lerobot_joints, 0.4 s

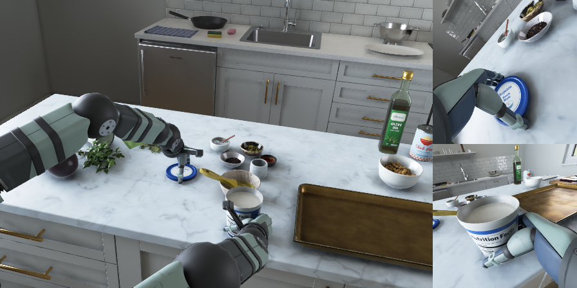R joints 99 -10 31 54 -12 5 26, 656 161 35, 0 83 -56, 100 -1 -1, 81, tips 13 -9 104, 17 89 104, 3 83 105, -10 83 102. L joints 110 12 -23 60 4 -17 39, 653 482 8, 9 -1 -100, -60 -80 -4, 81, tips 13 16 100, 18 -92 103, 3 -95 103, -10 -93 101. Torso joints 727. Camera 170 -467 673, 47 75 -47, 86 -51 4
{"right_j1.pos": 99.0, "right_j2.pos": -9.8, "right_j3.pos": 30.6, "right_j4.pos": 54.5, "right_j5.pos": -11.9, "right_j6.pos": 4.7, "right_j7.pos": 26.2, "right_grip.pos": 100, "right_thumb_x.pos": 12.6, "right_thumb_y.pos": -8.6, "right_thumb_z.pos": 103.9, "right_index_x.pos": 17.1, "right_index_y.pos": 88.9, "right_index_z.pos": 104.2, "right_middle_x.pos": 3.4, "right_middle_y.pos": 82.5, "right_middle_z.pos": 105.0, "right_ring_x.pos": -10.2, "right_ring_y.pos": 82.8, "right_ring_z.pos": 102.0, "left_j1.pos": 110.3, "left_j2.pos": 11.7, "left_j3.pos": -22.7, "left_j4.pos": 59.6, "left_j5.pos": 3.7, "left_j6.pos": -16.9, "left_j7.pos": 38.8, "left_grip.pos": 100, "left_thumb_x.pos": 12.7, "left_thumb_y.pos": 16.4, "left_thumb_z.pos": 100.3, "left_index_x.pos": 17.5, "left_index_y.pos": -91.8, "left_index_z.pos": 103.2, "left_middle_x.pos": 3.2, "left_middle_y.pos": -95.4, "left_middle_z.pos": 103.5, "left_ring_x.pos": -10.4, "left_ring_y.pos": -92.5, "left_ring_z.pos": 101.0, "t1.pos": 727.5}

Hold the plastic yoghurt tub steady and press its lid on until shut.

{"right_j1.pos": 99.1, "right_j2.pos": -9.9, "right_j3.pos": 30.6, "right_j4.pos": 54.6, "right_j5.pos": -11.9, "right_j6.pos": 4.8, "right_j7.pos": 26.2, "right_grip.pos": 98, "right_thumb_x.pos": 12.6, "right_thumb_y.pos": -8.4, "right_thumb_z.pos": 104.2, "right_index_x.pos": 18.1, "right_index_y.pos": 86.0, "right_index_z.pos": 105.5, "right_middle_x.pos": 3.4, "right_middle_y.pos": 79.8, "right_middle_z.pos": 106.0, "right_ring_x.pos": -10.2, "right_ring_y.pos": 78.2, "right_ring_z.pos": 101.9, "left_j1.pos": 111.9, "left_j2.pos": 11.7, "left_j3.pos": -23.0, "left_j4.pos": 60.4, "left_j5.pos": 3.4, "left_j6.pos": -17.7, "left_j7.pos": 38.3, "left_grip.pos": 96, "left_thumb_x.pos": 12.7, "left_thumb_y.pos": 10.4, "left_thumb_z.pos": 102.3, "left_index_x.pos": 17.5, "left_index_y.pos": -85.8, "left_index_z.pos": 105.1, "left_middle_x.pos": 3.3, "left_middle_y.pos": -89.4, "left_middle_z.pos": 104.5, "left_ring_x.pos": -10.4, "left_ring_y.pos": -85.5, "left_ring_z.pos": 102.0, "t1.pos": 727.4}
